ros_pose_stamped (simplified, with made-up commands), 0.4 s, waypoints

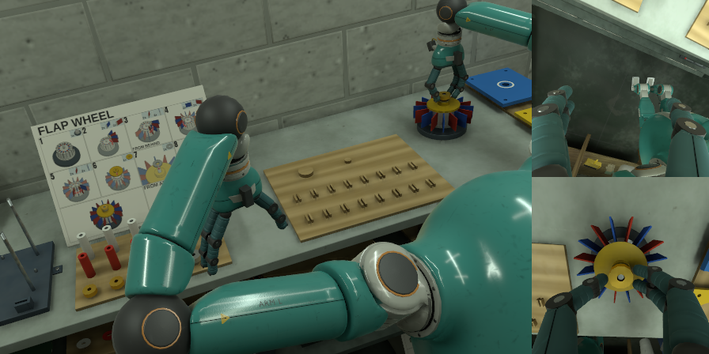R 531 -466 111, 0 -1 -100, -21 -98 0, 34, tips 0 -26 145, 12 25 146, -12 25 146. L 311 318 208, 0 0 -100, 0 -100 0, 126, tips 0 75 145, 12 -74 147, -12 -74 147. Base. Camera -270 594 777, 71 -41 -57, -57 -81 -13
right_pose: {position: {x: 0.5310, y: -0.4663, z: 0.1114}, orientation: {x: 0.994, y: -0.107, z: 0.002, w: 0.002}}
right_gripper: {position: 0.0341}
right_thumb: {thumb_x: 0.0000, thumb_y: -0.0260, thumb_z: 0.1452}
right_index: {index_x: 0.0115, index_y: 0.0255, index_z: 0.1464}
right_middle: {middle_x: -0.0115, middle_y: 0.0249, middle_z: 0.1465}
left_pose: {position: {x: 0.3113, y: 0.3185, z: 0.2082}, orientation: {x: 1.000, y: 0.001, z: 0.000, w: 0.000}}
left_gripper: {position: 0.1261}
left_thumb: {thumb_x: 0.0000, thumb_y: 0.0751, thumb_z: 0.1454}
left_index: {index_x: 0.0115, index_y: -0.0741, index_z: 0.1465}
left_middle: {middle_x: -0.0115, middle_y: -0.0741, middle_z: 0.1465}
base: {forward: 0.0000, left: 0.0000, turn_left: 0.000}

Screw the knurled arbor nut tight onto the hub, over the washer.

right_pose: {position: {x: 0.5304, y: -0.4669, z: 0.1123}, orientation: {x: 0.932, y: 0.363, z: 0.003, w: 0.001}}
right_gripper: {position: 0.0353}
right_thumb: {thumb_x: 0.0000, thumb_y: -0.0271, thumb_z: 0.1452}
right_index: {index_x: 0.0115, index_y: 0.0256, index_z: 0.1464}
right_middle: {middle_x: -0.0115, middle_y: 0.0245, middle_z: 0.1463}
left_pose: {position: {x: 0.3112, y: 0.3188, z: 0.2084}, orientation: {x: 1.000, y: 0.001, z: 0.000, w: 0.000}}
base: {forward: 0.0002, left: 0.0001, turn_left: 0.000}
